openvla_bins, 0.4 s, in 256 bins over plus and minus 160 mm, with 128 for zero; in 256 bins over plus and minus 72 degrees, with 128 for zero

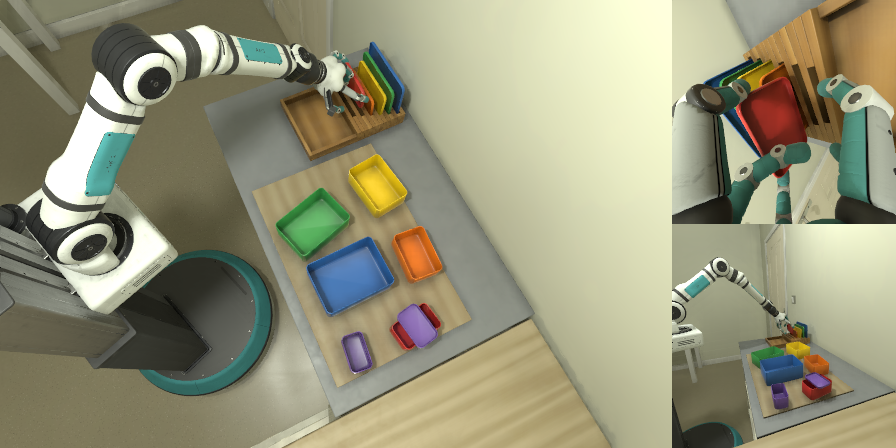R 37 -407 1176, 56 -9 82, -62 -70 35, 125, tips 0 -71 147, 68 -22 147, 42 58 147, -41 54 146, 17 6 113. Base. Camera 1104, 2 -35 -94

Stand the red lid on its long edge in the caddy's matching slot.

129 129 148 126 127 126 177 128 128 128 128 128 128 128 128 128 128 128 128 128 128 128 128 128 128
